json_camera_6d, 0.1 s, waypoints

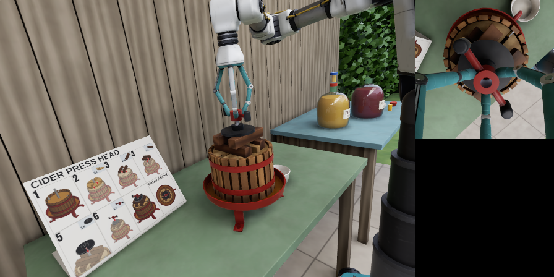R 88 -81 716, 14 94 31, 80 8 -60, 32, tips 0 -21 199, 21 13 199, -17 12 199. Base. Camera 493, -14 -94 -30
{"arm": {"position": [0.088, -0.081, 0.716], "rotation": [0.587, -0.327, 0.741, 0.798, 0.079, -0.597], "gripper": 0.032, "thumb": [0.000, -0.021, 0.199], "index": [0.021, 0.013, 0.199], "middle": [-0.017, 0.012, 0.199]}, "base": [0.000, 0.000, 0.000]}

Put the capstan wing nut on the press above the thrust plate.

{"arm": {"position": [0.088, -0.081, 0.719], "rotation": [0.930, -0.231, 0.287, 0.341, 0.243, -0.908], "gripper": 0.017, "thumb": [0.000, -0.004, 0.193], "index": [-0.009, -0.003, 0.187], "middle": [0.009, -0.001, 0.188]}, "base": [0.000, 0.000, 0.000]}
